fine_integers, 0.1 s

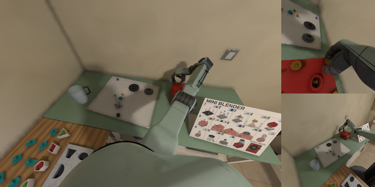R 489 -617 144, 0 0 -100, 97 24 0, 30, tips 20 31 148, 31 80 150, 8 81 150, -14 48 80. Base. Head -29 49. Camera 98 -38 713, 57 -31 -76, -48 -88 0
48856,-61685,14405,-19375,-24699,6,3028,1960,3138,14840,3052,8036,14984,819,8116,14987,-1362,4808,7982,0,0,0,-4991,8607

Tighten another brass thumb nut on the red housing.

48852,-61687,14403,-19380,-24701,7,1775,1959,3838,14840,3052,7236,14984,819,7316,14987,-1362,4808,7992,3,0,-2,-4989,8607
